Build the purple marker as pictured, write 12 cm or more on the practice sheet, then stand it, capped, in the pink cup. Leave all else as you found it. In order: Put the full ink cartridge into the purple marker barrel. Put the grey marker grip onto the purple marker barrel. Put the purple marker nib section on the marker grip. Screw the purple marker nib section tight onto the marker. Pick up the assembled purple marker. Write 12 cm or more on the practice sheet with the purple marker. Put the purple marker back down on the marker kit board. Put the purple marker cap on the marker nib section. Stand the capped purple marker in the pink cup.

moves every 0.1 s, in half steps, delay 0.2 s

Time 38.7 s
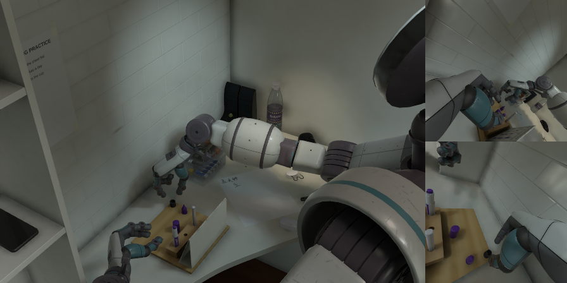C536 R455777556500600500402500481017t521532653i523585655m509554592e586727526 L451755485567531568571500430028t521466653i534418655m509418655e469718324

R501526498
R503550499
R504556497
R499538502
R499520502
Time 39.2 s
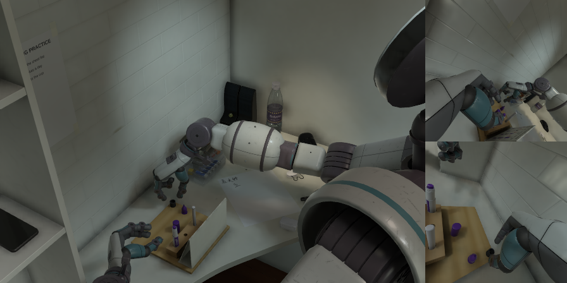C536 R456784556501600500402501481017t521532653i523585655m509554592e586729524 L451755485567531568571500430028t521466653i534418655m509418655e469718324

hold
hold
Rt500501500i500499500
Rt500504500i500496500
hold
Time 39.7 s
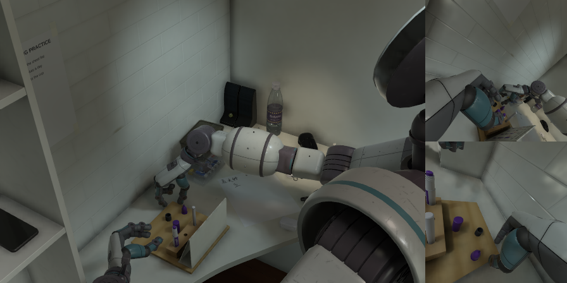C536 R456787556500600500402500481017t521532653i523585655m509554592e585729523 L451755485567531568571500430028t521466653i534418655m509418655e469718324

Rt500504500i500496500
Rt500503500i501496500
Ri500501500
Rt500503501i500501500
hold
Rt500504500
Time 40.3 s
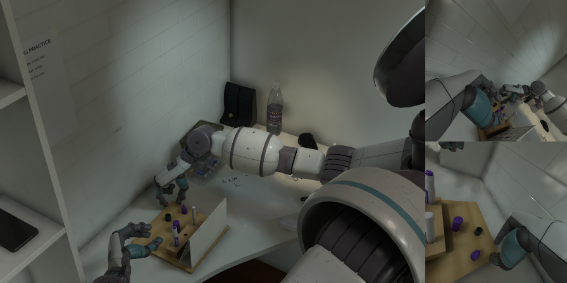C536 R456787556500600500402500481010t522538653i523582655m509554592e585729523 L451755485567531568571500430028t521466653i534418655m509418655e469718324

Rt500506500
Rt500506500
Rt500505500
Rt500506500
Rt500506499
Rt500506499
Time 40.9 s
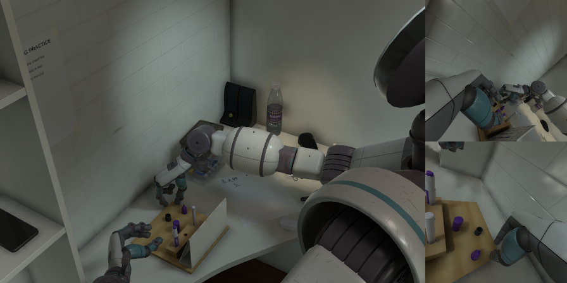C536 R456787556500600500402500481004t522543654i523582655m509554592e585729523 L451755485567531568571500430028t521466653i534418655m509418655e469718324

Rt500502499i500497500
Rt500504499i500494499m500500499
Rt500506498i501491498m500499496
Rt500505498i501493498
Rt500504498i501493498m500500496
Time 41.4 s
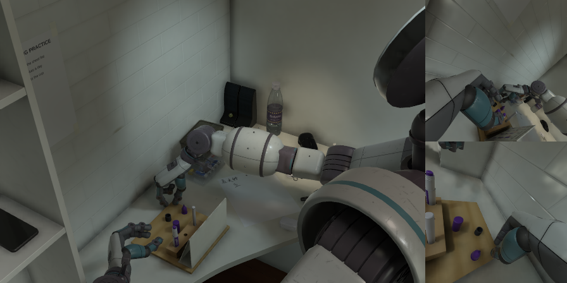C536 R456787556500600500402500481000t522551652i523580655m509554591e585729523 L451755485567530568571500430028t521466653i534418655m509418655e469718324

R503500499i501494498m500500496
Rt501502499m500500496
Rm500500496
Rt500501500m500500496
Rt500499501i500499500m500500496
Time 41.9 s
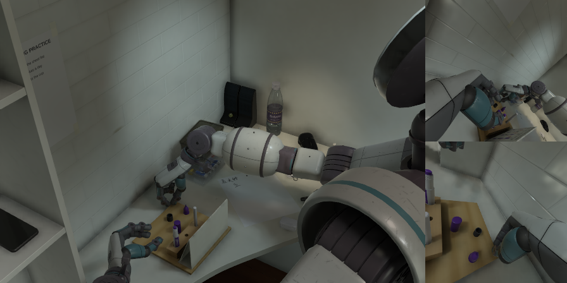C536 R456788556500600500402500481000t522556650i524574653m509554585e585729523 L451755485567531568571500430028t521466653i534418655m509418655e469718324

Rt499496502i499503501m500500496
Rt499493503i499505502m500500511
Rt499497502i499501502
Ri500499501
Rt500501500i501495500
